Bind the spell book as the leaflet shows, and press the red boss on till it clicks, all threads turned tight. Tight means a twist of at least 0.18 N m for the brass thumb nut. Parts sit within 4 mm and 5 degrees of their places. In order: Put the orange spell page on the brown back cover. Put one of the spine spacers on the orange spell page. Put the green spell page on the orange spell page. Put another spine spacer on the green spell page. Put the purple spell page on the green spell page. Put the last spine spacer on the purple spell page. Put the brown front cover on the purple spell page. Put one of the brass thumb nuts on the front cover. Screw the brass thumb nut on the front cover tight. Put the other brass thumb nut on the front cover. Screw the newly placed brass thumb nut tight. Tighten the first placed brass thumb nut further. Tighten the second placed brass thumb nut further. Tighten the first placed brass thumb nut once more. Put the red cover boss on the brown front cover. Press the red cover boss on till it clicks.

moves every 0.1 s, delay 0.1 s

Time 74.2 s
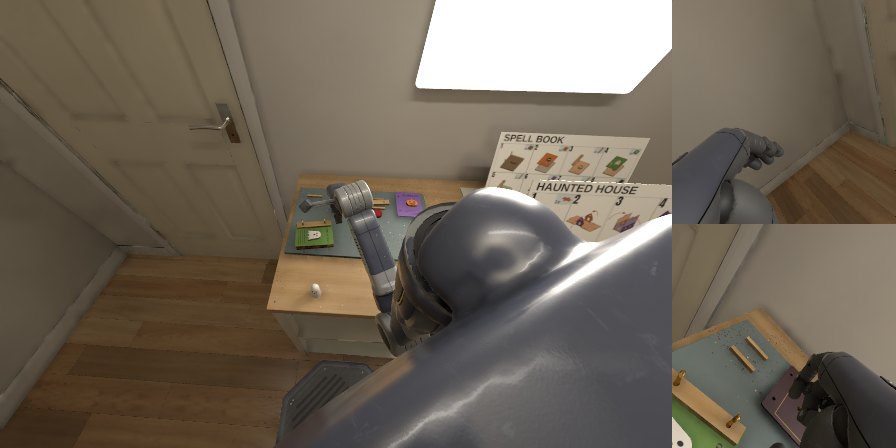C552 R506631371498597522475478594028t515517607i516578608m506543574r490540566l479539559e536631276 L380580223487593534591525466096t515512623i521394624m504394625r487393622l472396602e417611170 E459552

R545498511521479492500
R548500514519478490500
R554502517514476488500
R559503519508474486500
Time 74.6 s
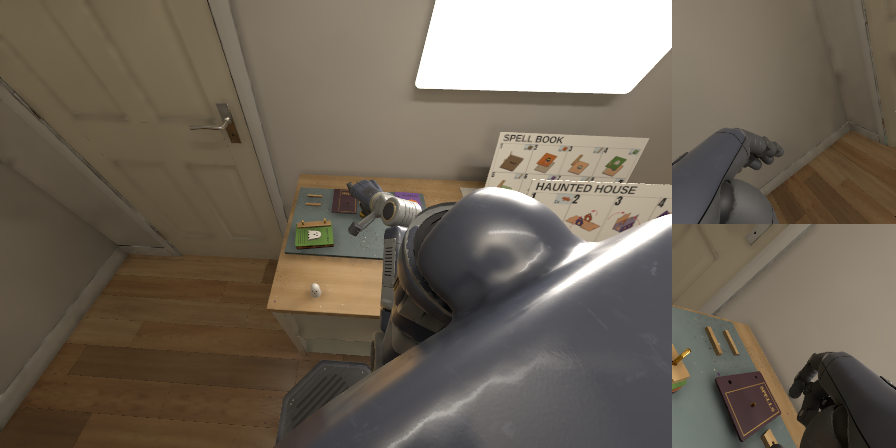C552 R528630378500588547442462572029t516516607i516578608m506543574r490540566l479539559e532631272 L380580223487593534591525466096t515512623i521394624m504394625r487393622l472396602e418611170 E459552

R560504521501472486500e542495554
R559505521493472486500e557485561
R557507520485474487500
R550508519481476490500
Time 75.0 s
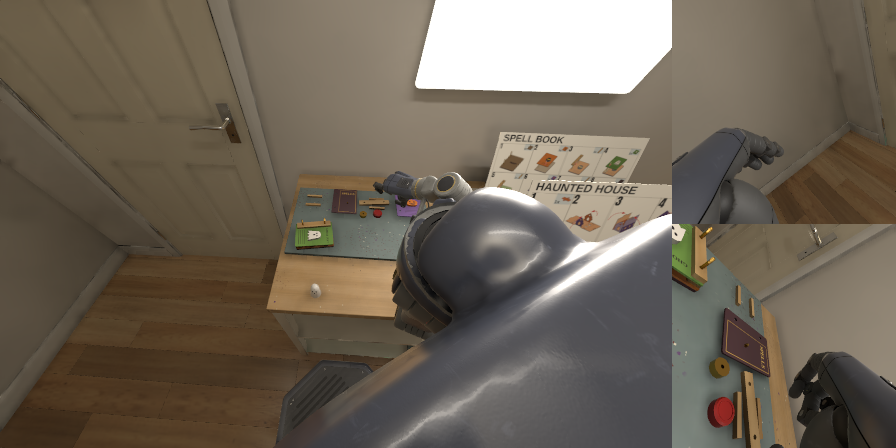C552 R553633386500592538412482544029t516516607i516578608m506543574r490540566l479539559e554625296 L380580223487593534591525466096t515512623i521394624m504394625r487393622l472396602e417611170 E459552

R541508516480479493500
R532509513481482495500
R527511511482485497500
R524514509485487498500
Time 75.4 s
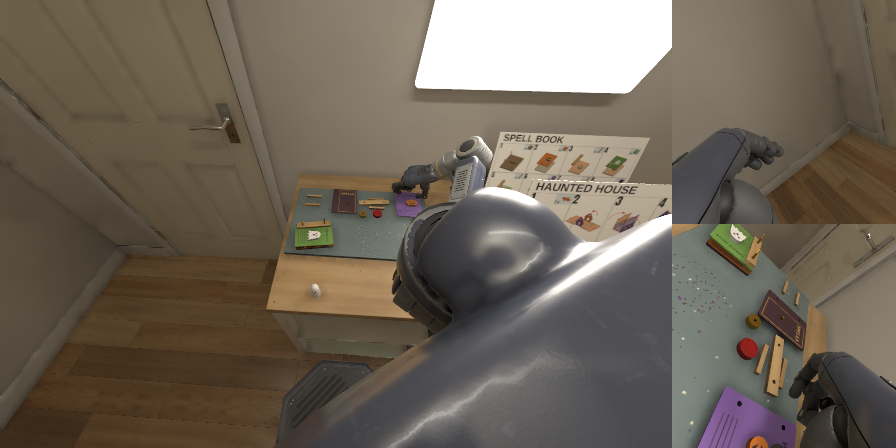C552 R569638391499600510402497520029t516516607i516578608m506543574r490540566l479539559e570606317 L380580223487593534591525466096t515512623i521394624m504394625r487393622l472396602e417611170 E459552

R517513506489490498500
R508507502
hold
R501500498
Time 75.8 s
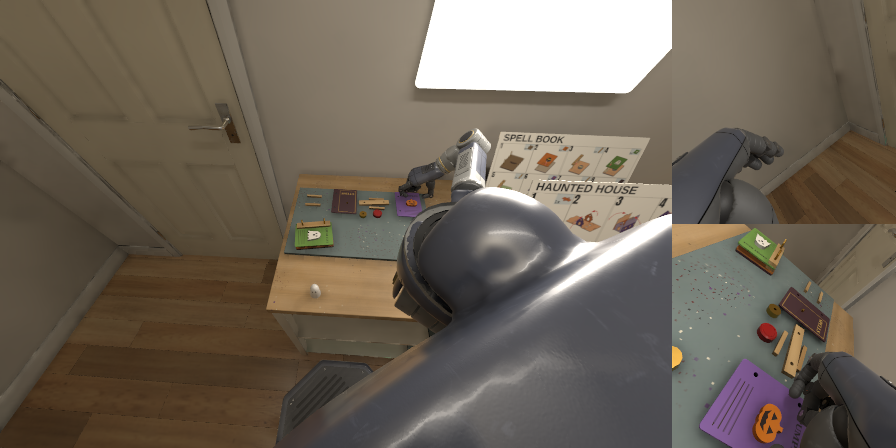C552 R573642392500600500401500511029t516516607i516578608m506543574r490540566l479539559e572597324 L380580223487593534591525466096t515512623i521394624m504394625r487393622l472396602e417611170 E459552

hold
R499503499500500500500
R497512499500499500500
R496518499
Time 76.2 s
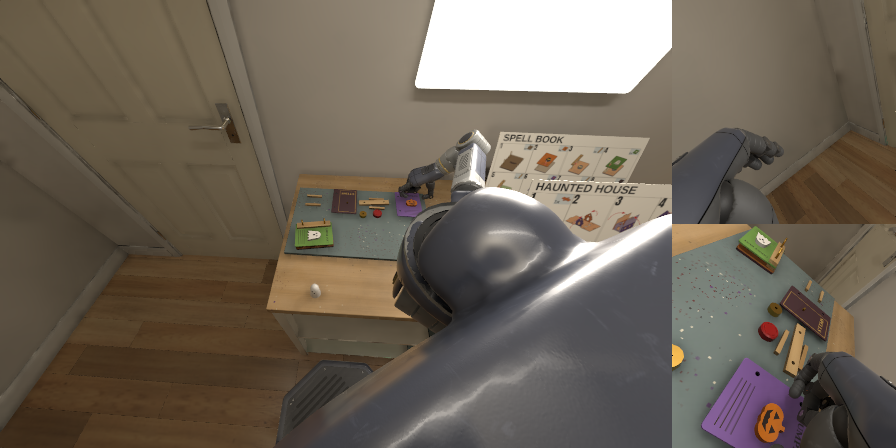C552 R573644392500600500401500510029t516516607i516578608m506543574r490540566l479539559e572598324 L380580223487593534591525466096t515512623i521394624m504394625r487393622l472396602e417611170 E459552

R498515499500499501500
R500509499
R500505499
R500503499
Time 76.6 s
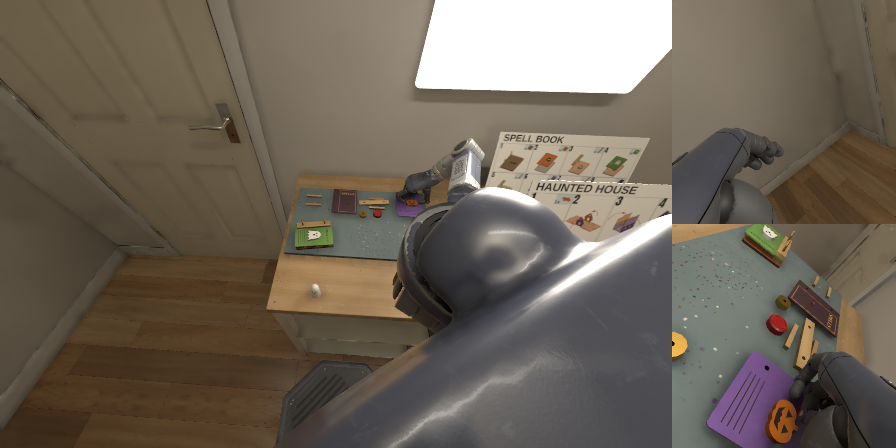C552 R572649392499600500400499509029t516516607i516578608m506543574r490540566l479539559e571598324 L380580223487593534591525466096t515512623i521394624m504394625r487393622l472396602e417611170 E459552

R500501499
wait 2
Rt501505500i501495500
R500500500
Ri501495500
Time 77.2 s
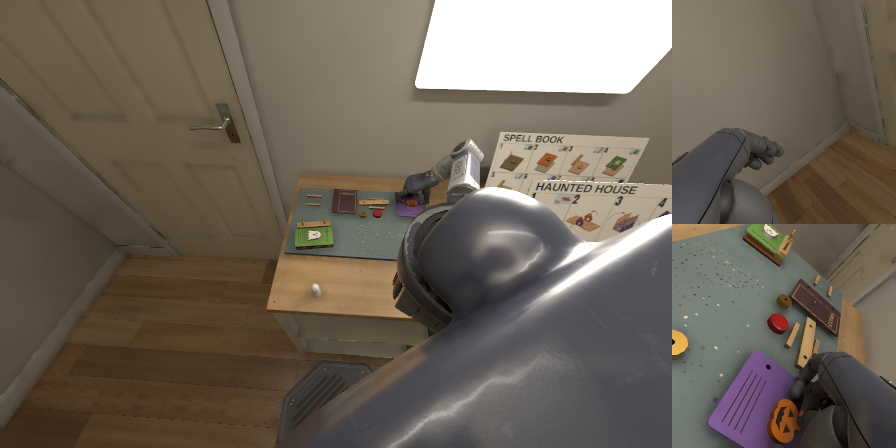C552 R572650392500600500400500509026t516518607i516576608m506543574r490540566l479539559e571598325 L380580223487593534591525466096t515512623i521394624m504394625r487393622l472396602e417611170 E459552

Rt500502500i500495500
R500500499t499498500i500495500
Ri500495500
Rt500501499i500499499
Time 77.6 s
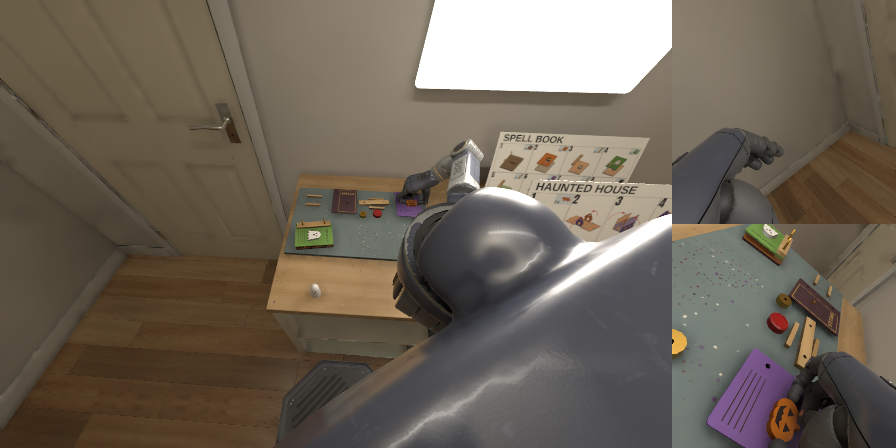C552 R572650393499600500400499509022t516519607i517571608m506543574r490540566l479539559e571598325 L380580223487593534591525466096t515512623i521394624m504394625r487393622l472396602e417611170 E459552

Rt500505499i500498499m500500498r500500498l500500498
Rt501508498i501497498m500500497r500500497
Rt501506499m500500497l501500497
Rt501506499i501494499m500500497r500500497
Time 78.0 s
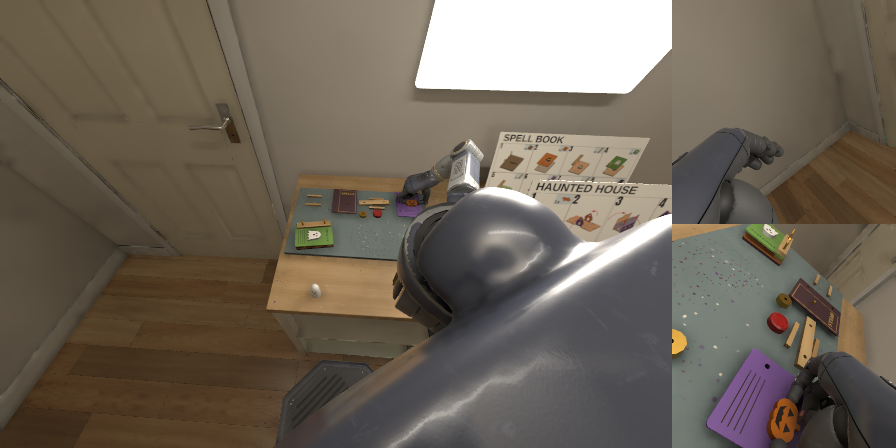C552 R572650393499600500400499509020t516521606i517570607m506543572r490540564l479539558e571598325 L380580223487593534591525466096t515512623i521394624m504394625r487393622l472396602e417611170 E459552

Rt500504499i500495499m500500497r500500497l501500498
Rt500502500i500497500m500500497l500500498
Rm500500497r500500497l500500498
Rr499501498l500501498
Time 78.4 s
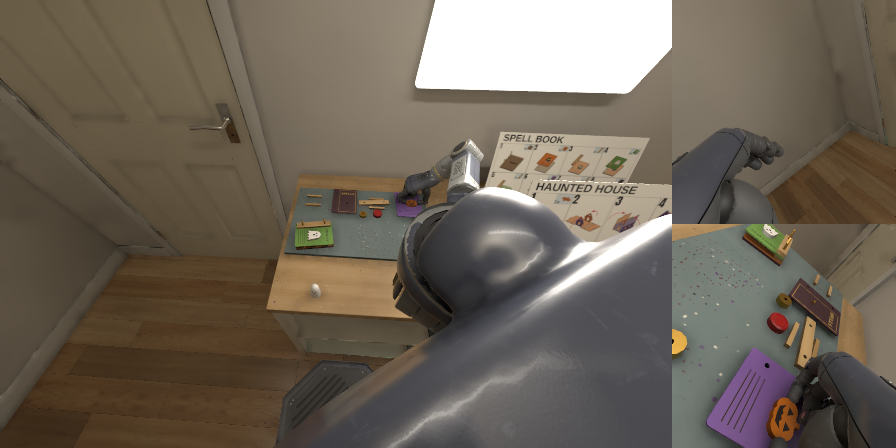C552 R572650393499600500400499509020t517522607i517570607m506543568r491540561l479539555e571598325 L380580223487593534591525466096t515512623i521394624m504394625r487393622l472396602e417611170 E459552

R500499499m500501499l500501499
R500497499
R500494499
R501490499
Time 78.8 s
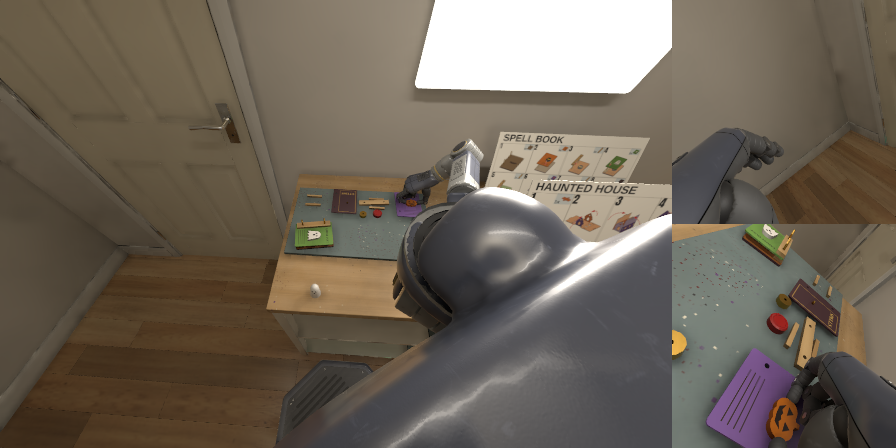C552 R572649392499600500400499509021t517522607i517571608m506544567r490541559l479540554e571598324 L380580223487593534591525466096t515512623i521394624m504394625r487393622l472396602e417611170 E459552

R501486499
R500481499
R500478499
R500477499
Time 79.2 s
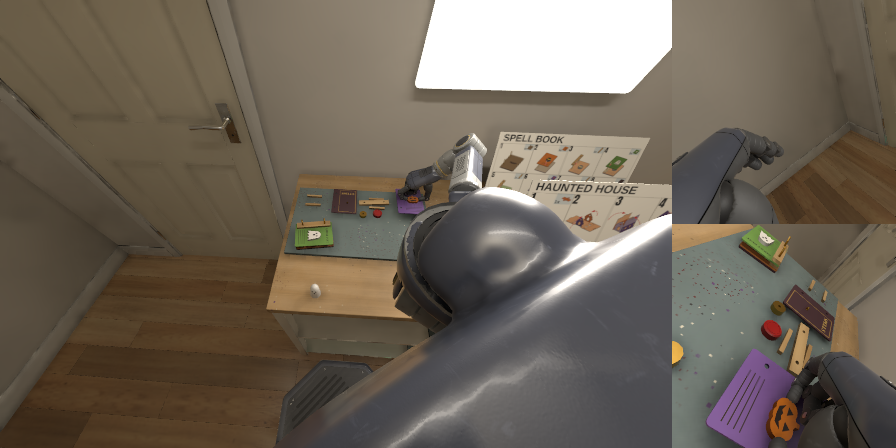C552 R572643393500600500400500509021t517522607i517571608m506544567r490541559l479540554e572597324 L380580223487593534591525466096t515512623i521394624m504394625r487393622l472396602e417611170 E459552

R500481499
R500490499
hold
R500499499
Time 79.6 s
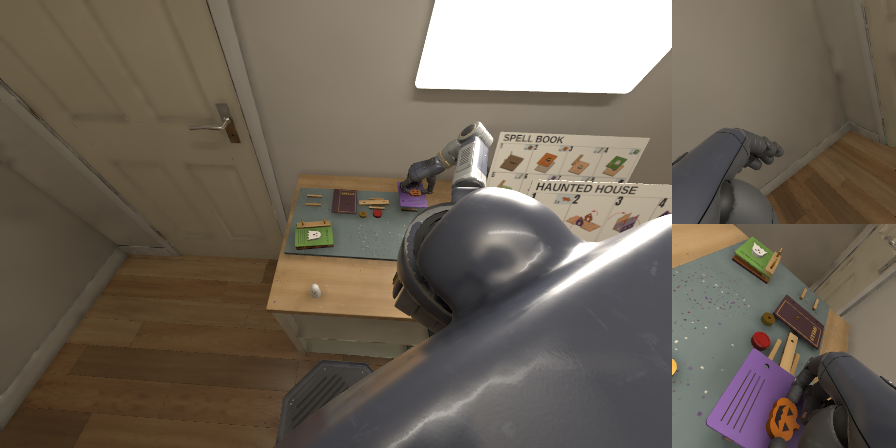C552 R572637393500600500400500510021t517522607i517571608m506544567r490541559l479540554e572596325 L380580223487593534591525466096t515512623i521394624m504394625r487393622l472396602e417611170 E459552

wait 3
R500499498
R499499498
hold
R500499498
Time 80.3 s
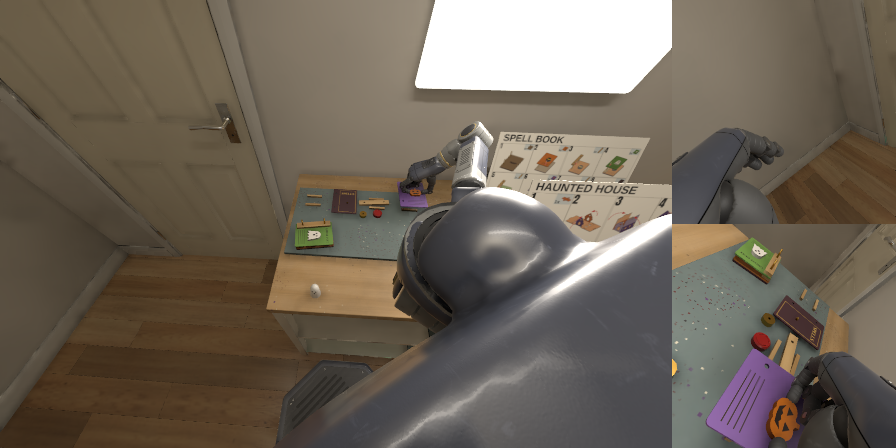C552 R572636392499600500400500509021t517522607i517571608m506544567r490541559l479540554e572597325 L380580223487593534591525466096t515512623i521394624m504394625r487393622l472396602e417611170 E459552

hold
R499499499
R490498496500506500500
R478496490500514499500e493528479
R466496485500520499500e486538471
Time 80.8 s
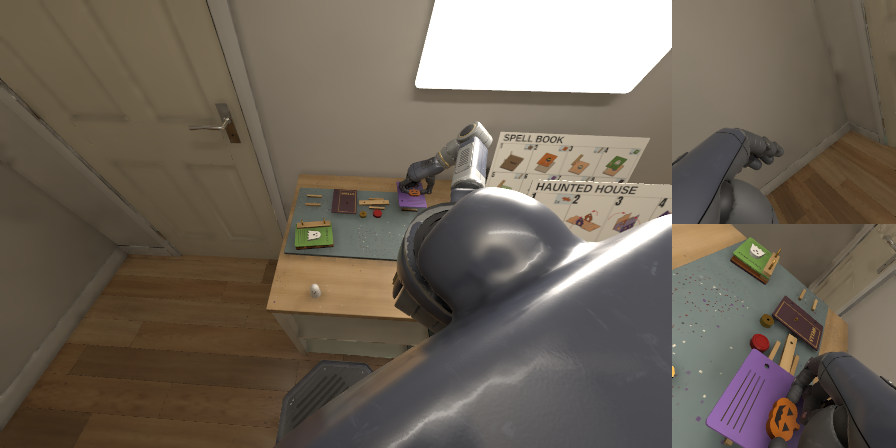C552 R569636391500600500401500516021t517522607i517571608m506544567r490541559l479540554e570603320 L380580223487593534591525466096t515512623i521394624m504394625r487393622l472396602e417611170 E459552

R456496482500523500500i500496499r500501500
R451496480501525501500t500503499i501495498m500500499
R450496480501525501500t500504499i501494498m500500498r500501499l500501499
R450497479500525500500m500500497r500501498l500501498
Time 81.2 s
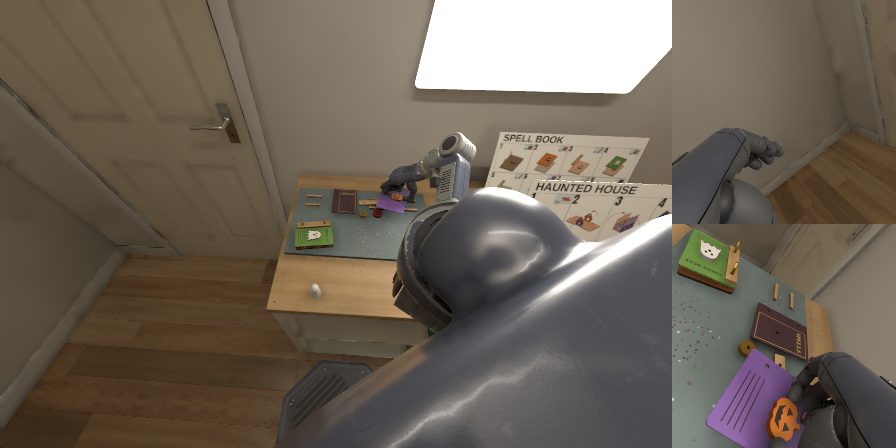C552 R550635384500600500413500549021t517522607i517571608m506544566r490541559l479540554e558620307 L380580223487593534591525466096t515512623i521394624m504394625r487393622l472396602e417611170 E459552

R450498479500525500500t500505498i501494498
R450499480500525500500t500506498i501493498m500501498r500501498
R450499480500525501500
R450499480500525501500l500500499
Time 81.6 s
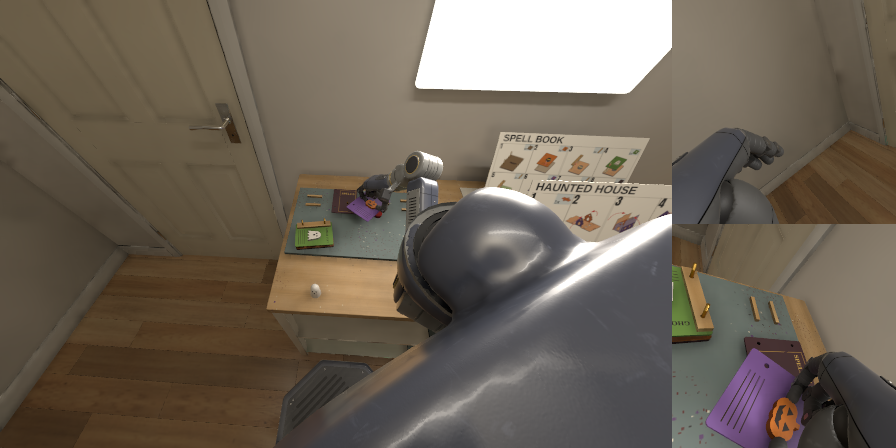C552 R527635376501600500438500578020t517522607i517570608m506545563r490542557l478541552e545628294 L380580223487593534591525466096t515512623i521394624m504394625r487393622l472396602e417611170 E459552

R450500480500525500500
R450501480500526500500
R450502480500527500500
R459503483501523500500
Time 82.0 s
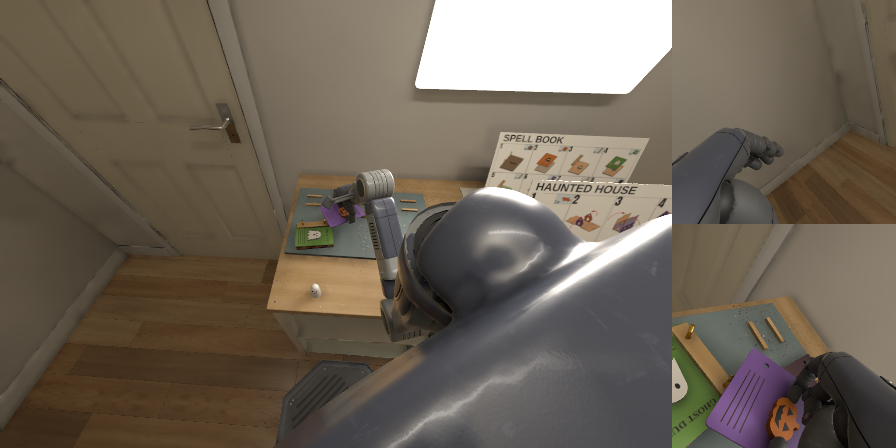C552 R505635368501600500472500596021t517522607i517570608m506545563r490543556l478541551e538630287 L380580223487593534591525466096t515512623i521394624m504394625r487393622l472396602e418611170 E459552

R471503488501518501500
R484503493500512501500e500499508
R495501498
Rt501505499i501494498r500501499
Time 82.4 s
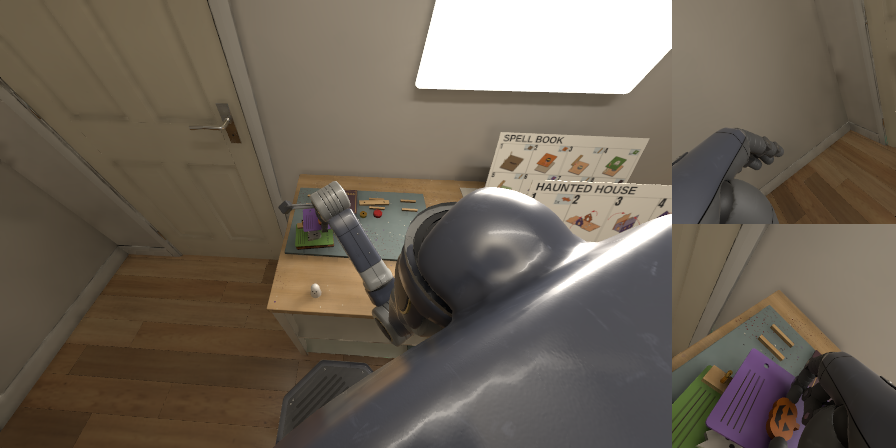C552 R493636364500600501495499600021t517522607i517570608m506545563r490543556l478541551e537630289 L380580223487593534591525466096t515512623i521394624m504394625r487393622l472396602e418611170 E459552

R501499500t501503499i501496498
Rt500501499i500497499m500499501r500500501l501500501
R498500497m500499502r500499502l501500502
R495501493m500499503r500499503l501499502
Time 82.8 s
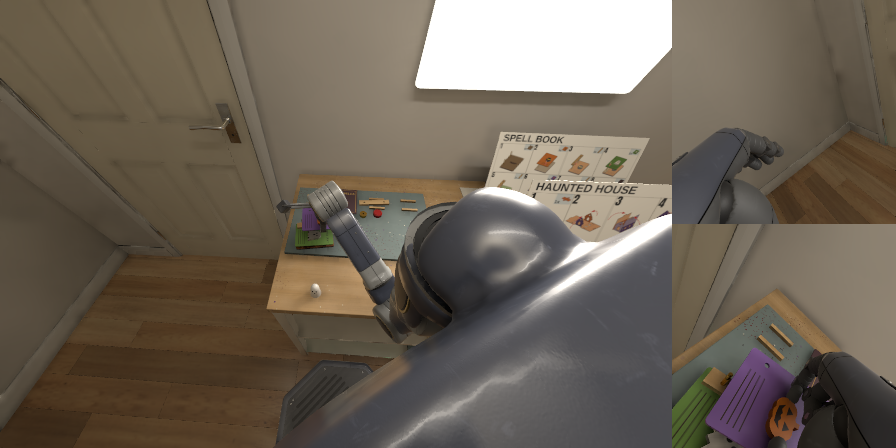C552 R493636364500600501495499600021t517522607i517571608m506545564r490543556l478541551e537630289 L380580223487593534591525466096t515512623i521394624m504394625r487393622l472396602e418611170 E459552

R492501489l500499502
R490501487
R491500487
R493500490499500500500
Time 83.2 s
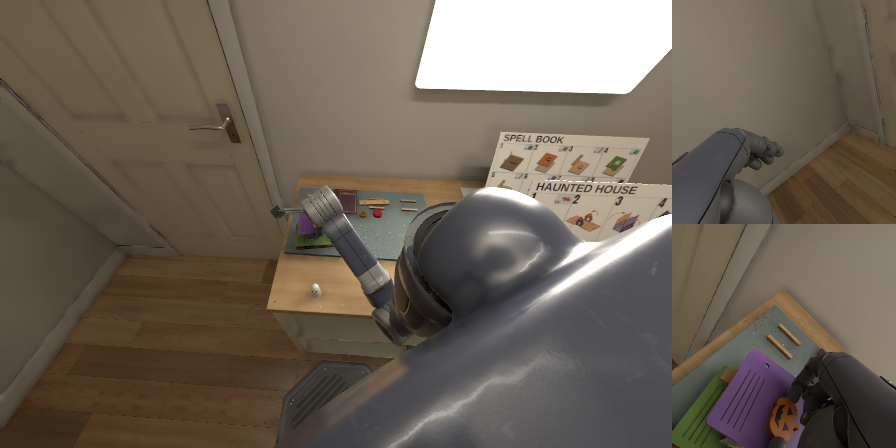C552 R489637359500600501494499600020t517522606i517571608m506544566r490542559l478540553e536630288 L380580223487593534591525466096t515512623i521394624m504394625r487393622l472396602e418611170 E459552

R496500494
hold
hold
R501500500
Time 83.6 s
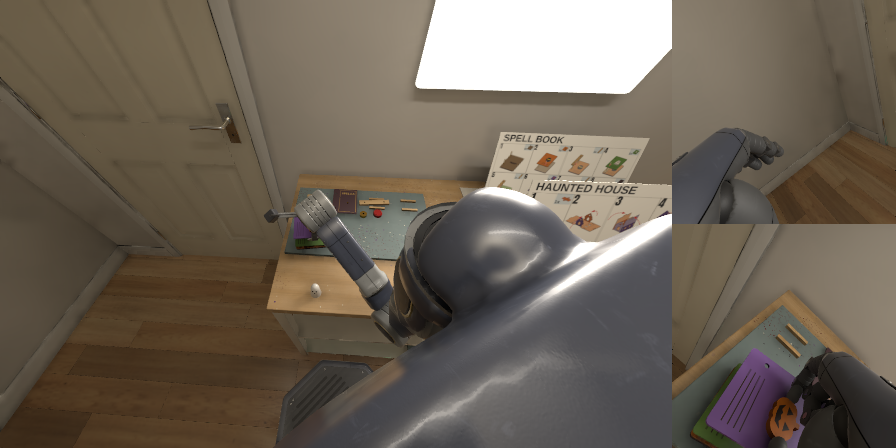C552 R487637357500600500495500600020t517522606i517571608m506544566r490542559l478540554e536630288 L380580223487593534591525466096t515512623i521394624m504394625r487393622l472396602e418611170 E459552

hold
R501500500
R502500501
hold
R501500500
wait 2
R501500499501499500500
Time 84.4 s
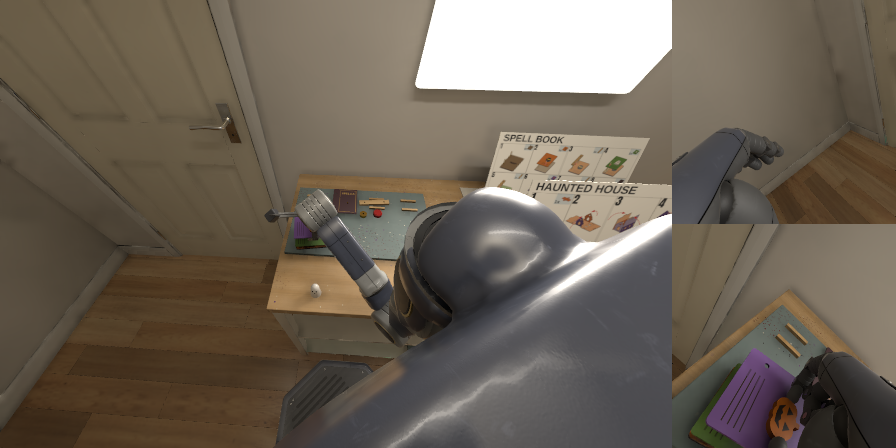C552 R487637357500600500495500600020t517522606i517571608m506544566r490542559l478540554e536630288 L380580223487593534591525466096t515512623i521394624m504394625r487393622l472396602e418611170 E459552

R501501498
R501502498501499500500
hold
R501501500
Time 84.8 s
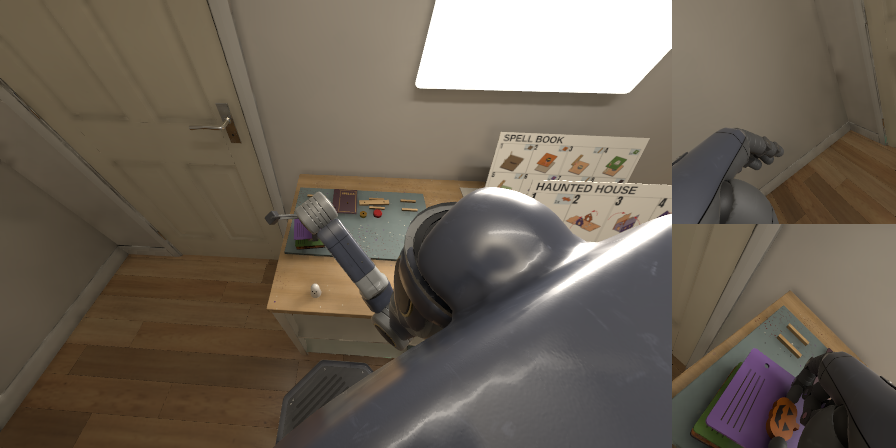C552 R487638357501600501493499600020t517522606i517571608m506544566r490542559l478540554e536631286 L380580223487593534591525466096t515512623i521394624m504394625r487393622l472396602e418611170 E459552

R501501500
R501501500
R501501500
hold
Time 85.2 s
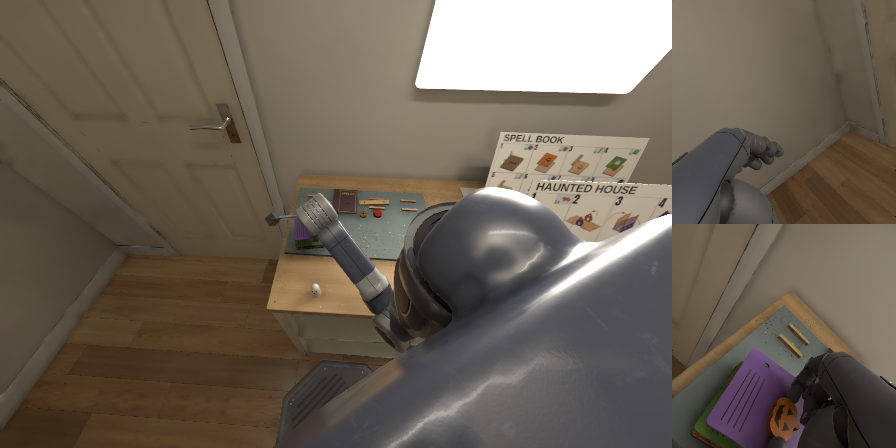C552 R487638357501600501493499600020t517522606i517571608m506544566r490542559l478540554e536631285 L380580223487593534591525466096t515512623i521394624m504394625r487393622l472396602e418611170 E459552

R501501499
R501501499500499500500
R502500500
R501500500500501500500
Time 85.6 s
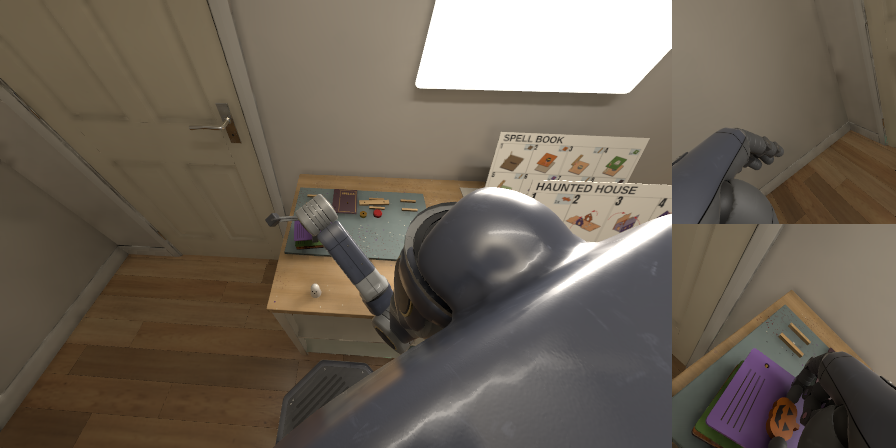C552 R487639357501600501492499600020t517522606i517571608m506544566r490542559l478540554e536631285 L380580223487593534591525466096t515512623i521394624m504394625r487393622l472396602e418611170 E459552

R500500500500503500500
R500500500500501500500
R501501500500499501500
hold
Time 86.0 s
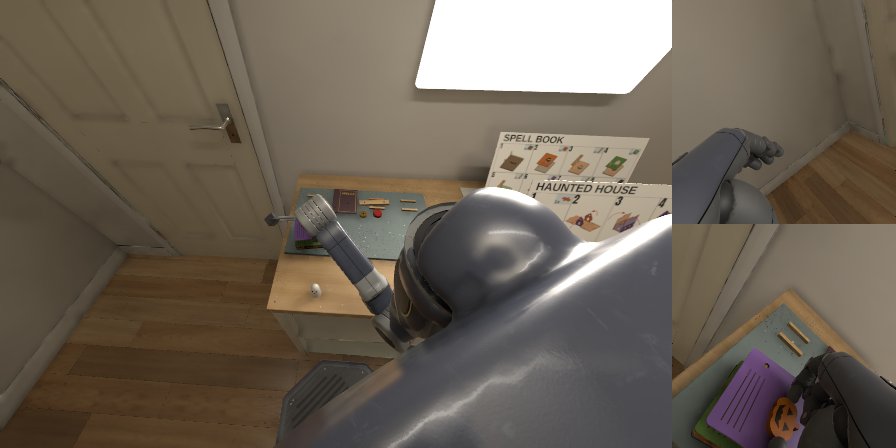C552 R487639357501600501494499600020t517522606i517571608m506544566r490542559l478540554e536631285 L380580223487593534591525466096t515512623i521394624m504394625r487393622l472396602e418611170 E459552

R501501499
hold
hold
hold
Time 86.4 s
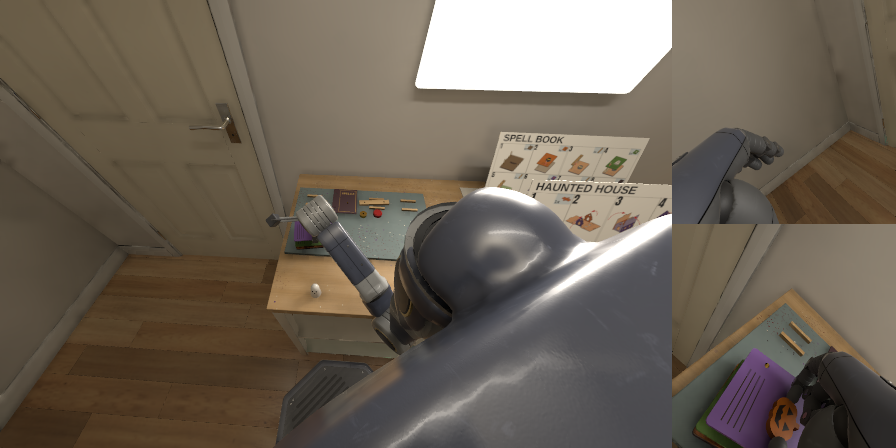C552 R487640357500600501494499600020t517522606i517571608m506544566r490542559l478540554e536631284 L380580223487593534591525466096t515512623i521394624m504394625r487393622l472396602e418611170 E459552

R501503500
R501506500
R502508499
R501508499
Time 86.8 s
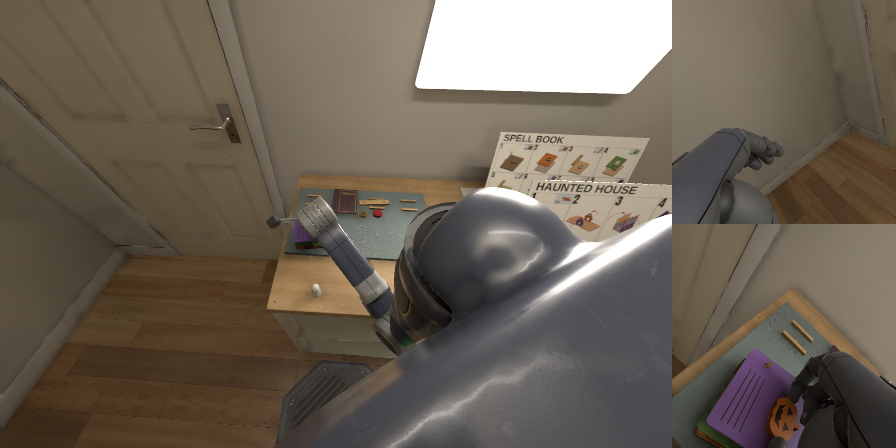C552 R487642357500600501494499600020t517522606i517571608m506544566r490542559l478540554e536631282 L380580223487593534591525466096t515512623i521394624m504394625r487393622l472396602e418611170 E459552

R501506500
R501504500
R501502500
hold
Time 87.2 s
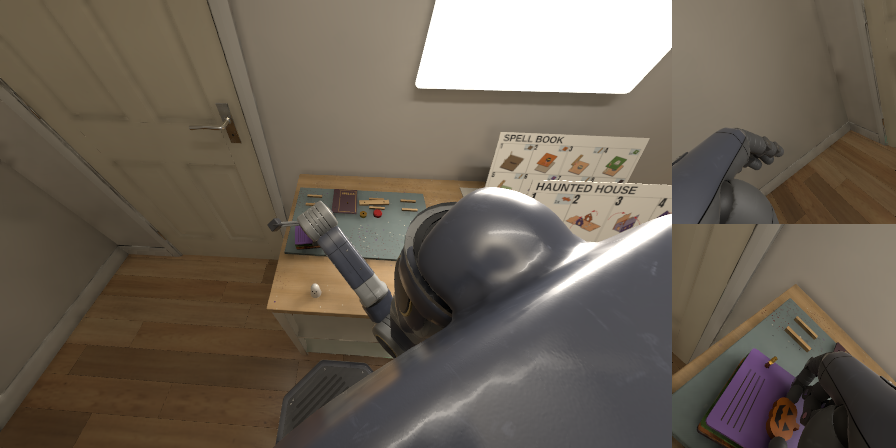C552 R487644357500600501494499600020t517522606i517571608m506544566r490542559l478540554e536631281 L380580223487593534591525466096t515512623i521394624m504394625r487393622l472396602e418611170 E459552

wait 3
Rt500501500i501498499
Rt499500500i500499500
Rt500498500i500501500
Rt500497500i500503500
Rt498496500i499504500
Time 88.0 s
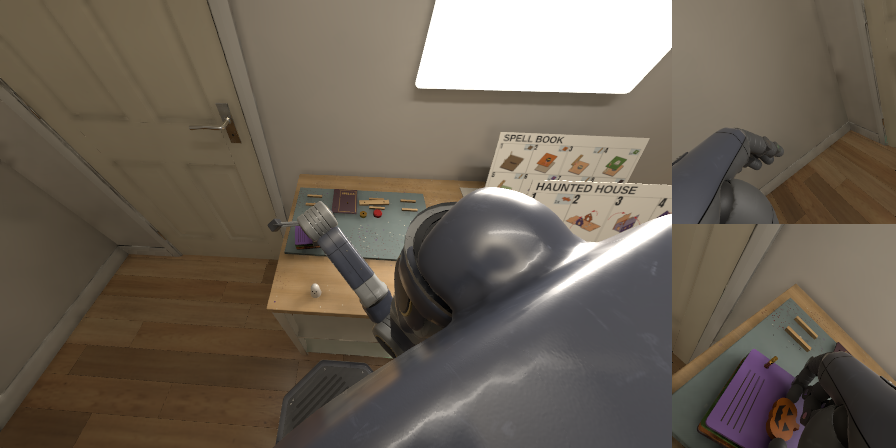C552 R487644357500600501494499600023t517520607i517572608m506544566r490542559l478540554e536631281 L380580223487593534591525466096t515512623i521394624m504394625r487393622l472396602e418611170 E459552

Rt499495501i499506500m500500502r500499502l500500501
Rt499497500m500499505r500498503l500500502
Rm500500506r500499504
Rm500500505r500499505l500500502
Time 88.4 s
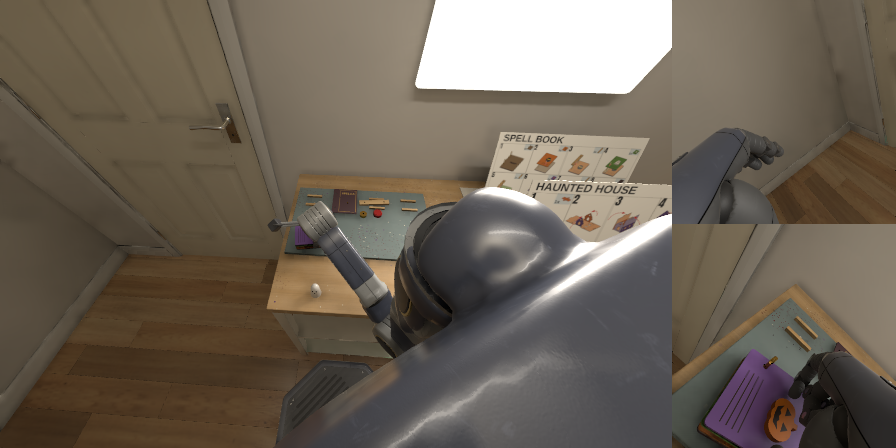C552 R487644357500600501494499600030t516516607i516578608m506543570r490541562l478540555e536631281 L380580223487593534591525466096t515512623i521394624m504394625r487393622l472396602e418611170 E459552

Rm500500503r500499503
Rm500500502r500500502l500500502
Rr500500501
Rl500500502
Rl501499502
Rl501499502
R501498499
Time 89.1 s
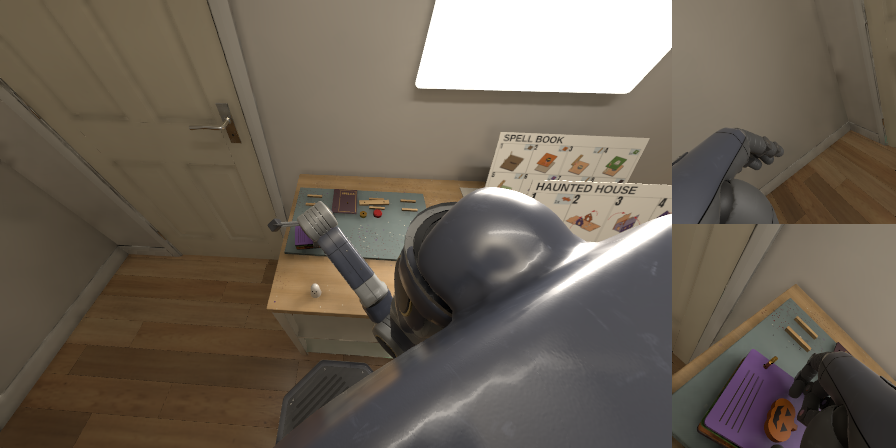C552 R487644357500600501494499600030t516516607i516578608m506544574r490540566l478540559e536631281 L380580223487593534591525466096t515512623i521394624m504394625r487393622l472396602e418611170 E459552

R501494499
R501488500
R501483500
R501479500
